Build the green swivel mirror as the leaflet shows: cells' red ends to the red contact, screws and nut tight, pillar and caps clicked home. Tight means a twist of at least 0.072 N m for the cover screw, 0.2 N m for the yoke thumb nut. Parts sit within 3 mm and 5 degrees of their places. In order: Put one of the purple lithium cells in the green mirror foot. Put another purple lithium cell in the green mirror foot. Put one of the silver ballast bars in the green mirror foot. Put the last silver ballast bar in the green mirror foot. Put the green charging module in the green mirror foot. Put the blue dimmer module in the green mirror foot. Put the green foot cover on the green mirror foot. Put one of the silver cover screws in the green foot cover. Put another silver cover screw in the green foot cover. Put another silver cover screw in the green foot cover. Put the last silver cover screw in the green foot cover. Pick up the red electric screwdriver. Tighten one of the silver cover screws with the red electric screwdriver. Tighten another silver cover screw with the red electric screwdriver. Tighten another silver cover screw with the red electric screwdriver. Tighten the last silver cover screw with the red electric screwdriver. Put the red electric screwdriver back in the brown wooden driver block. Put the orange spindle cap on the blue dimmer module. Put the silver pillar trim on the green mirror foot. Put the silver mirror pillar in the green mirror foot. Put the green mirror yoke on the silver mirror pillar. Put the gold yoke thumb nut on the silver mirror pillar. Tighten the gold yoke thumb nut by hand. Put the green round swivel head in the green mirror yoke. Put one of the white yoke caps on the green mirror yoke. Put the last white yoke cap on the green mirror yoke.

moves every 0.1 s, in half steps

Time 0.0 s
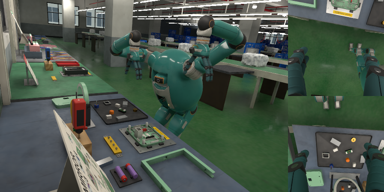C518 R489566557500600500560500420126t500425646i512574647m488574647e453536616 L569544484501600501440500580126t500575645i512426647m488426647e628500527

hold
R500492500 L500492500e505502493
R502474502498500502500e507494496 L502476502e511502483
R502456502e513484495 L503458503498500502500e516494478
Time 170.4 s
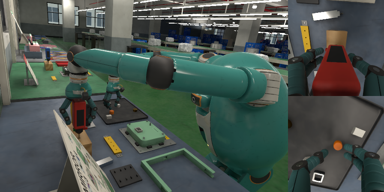C518 R464606516500600500439500421036t500473646i512527647m488526647e525537560 L447584416500600500413500450055t500536646i512464647m488465647e513525381

Lt500494500i500505500m500505500
Lt500494500i500505500m500505500
Lt500494500i500505500m500505500
Lt500494500i500505500m500505500
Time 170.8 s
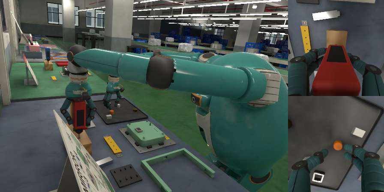C518 R464606516500600500439500421036t500473646i512527647m488526647e525537560 L447584416500600500413500450042t500529646i512470647m488470647e513525381

Lt500494500i500505500m500505500
Lt500499500i500505500m500505500
Lt500494498i500504499m500504499
Lt500483494i500511497m500511497
Lt500473489i500518494m500518494
Lt500471488i500520493m500521493
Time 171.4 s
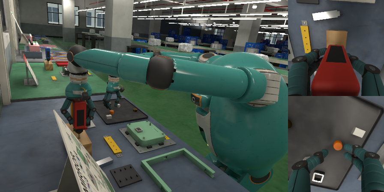C518 R464606516500600500439500421036t500473646i512527647m488526647e525538560 L447584416500600500413500450036t500526645i512473646m488473647e513525381

Li500521493
hold
Lt500473489m500521493
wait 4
L500498500
hold
hold
L502474500
L502448500
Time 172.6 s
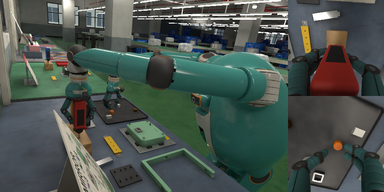C518 R464606516500600500439500421036t500473646i512527647m488526647e525538560 L447582416500600500413500450036t500526645i512473646m488473646e513524381

L500418502
L505402505
L529414531
L555450558
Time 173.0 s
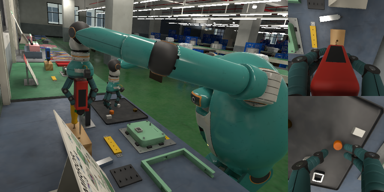C518 R464606516500600500439500421036t500473646i512527647m488526647e525537560 L450563419500600500413500450036t500526645i512473646m488473646e515515382

L569484575
L577502584
L582510587
L582510587
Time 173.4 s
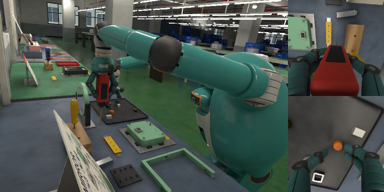C518 R464606516500600500439500421036t500473646i512527647m488526647e525538560 L466563436499600500413499450036t500526645i512473646m488473646e516513380

L582510587
L580512587500502498500e497492533
L577512586e497490542
L574510580
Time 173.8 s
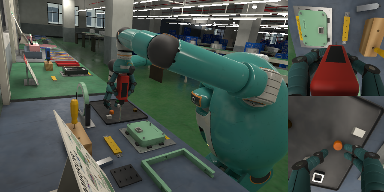C518 R464606516500600500439500421036t500473646i512527647m488526647e524538560 L484566455500600499413499451036t500526645i512473646m488473646e515511388

L558508563
L539506541
L521504520
hold
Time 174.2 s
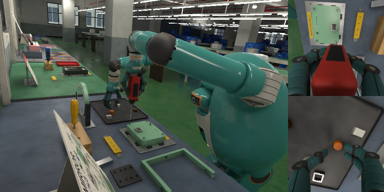C518 R464606516500600500439500421036t500473646i512527647m488526647e524538560 L494567465500600499413499451036t500526645i512473646m488473646e514511394

hold
L499510504
L497520507
L499520504
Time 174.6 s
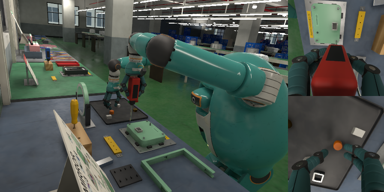C518 R464606516500600500439500421036t500473646i512527647m488526647e524538560 L494569466500600500413500451036t500526645i512473646m488473646e514512395

L498514500
L500506500
hold
hold
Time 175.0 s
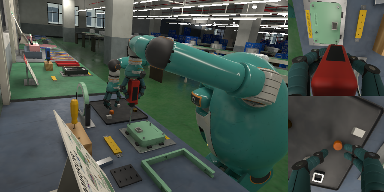C518 R464606516500600500439500421036t500473646i512527647m488526647e524538560 L494572466500600499413500451036t500526645i512473646m488473646e514513395

hold
L500502500
L500506500
L500510500
L500512500
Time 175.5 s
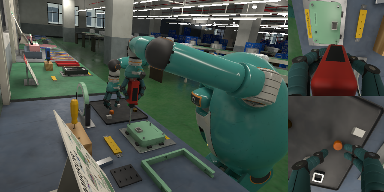C518 R464606516500600500439500421036t500473646i512527647m488526647e524538560 L493573467500600500413500451036t500526645i512473646m488473646e514514395

L500516500
hold
L500516498
Lt500474491i500522493m500522493
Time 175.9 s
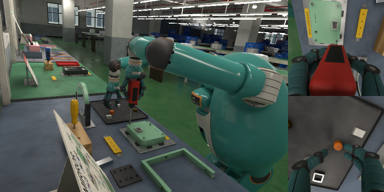C518 R465606516500600500439500421036t500473646i512527647m488526647e524538560 L493573467500600500413500451036t500525645i512473646m488473646e514514395

hold
hold
hold
hold
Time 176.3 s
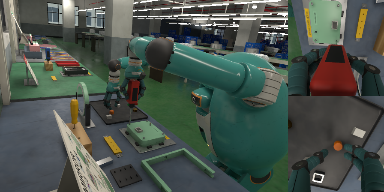C518 R465606516500600500439500421036t500473646i512527647m488526647e524538560 L493573467500600500413500451036t500526645i512473646m488473646e513514395

hold
hold
hold
hold
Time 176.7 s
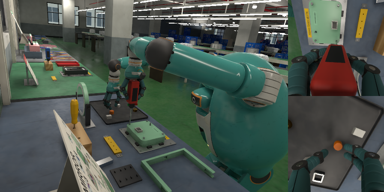C518 R465606516500600500439500421036t500473646i512527647m488526647e524538560 L493574467499600500413500451036t500526645i512473646m488473646e513514395

L502514498
L502516498
hold
hold
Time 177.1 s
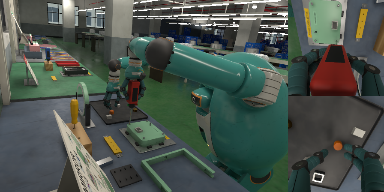C518 R465606516500600500439500421036t500473646i512527647m488526647e524538560 L494574467499600500413499451036t500526645i512473646m488473646e513514395

hold
hold
L500516498
hold
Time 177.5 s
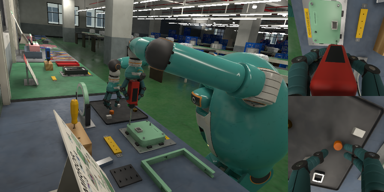C518 R464606516500600500439500421036t500473646i512527647m488526647e524538560 L493574467499600500413499451036t500526645i512473646m488473646e513515395

hold
hold
hold
L500516500
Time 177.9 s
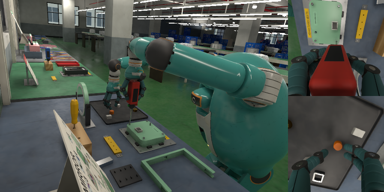C518 R465606516500600500439500421036t500473646i512527647m488526647e524538560 L494574466500600500414499449036t500526645i512472646m488474646e513515395

hold
hold
hold
hold
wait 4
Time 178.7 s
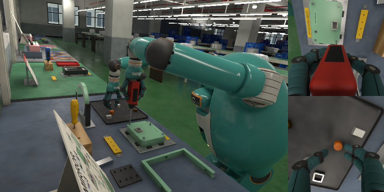C518 R465606516500600500439500421036t500473646i512527647m488526647e524538560 L493574467499600500414499449036t500526645i512473646m488474646e513515395

hold
hold
hold
hold
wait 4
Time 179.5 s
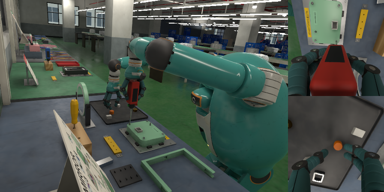C518 R464606516500600500439500421036t500473646i512527647m488526647e524538560 L493574467499600500414499449036t500526645i512473646m488474646e513515395

L500514498500494500500
L500510500500486500500
L500502500500488500500
L500496498500492498500
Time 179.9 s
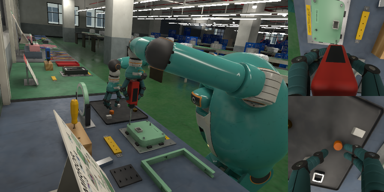C518 R464606516500600500439500421036t500473646i512527647m488526647e524538560 L493574467499600500418499443036t500526645i512473646m488473646e513514395

hold
hold
hold
L500498502502500500500
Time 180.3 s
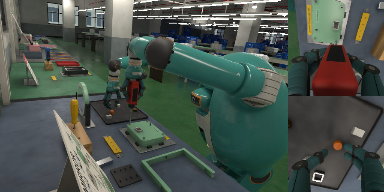C518 R464606516499600500439500421036t500473646i512527647m488526647e525538560 L493574466499600500419499442036t500526645i512473646m488473646e514514395

hold
hold
L502492500
L504488501
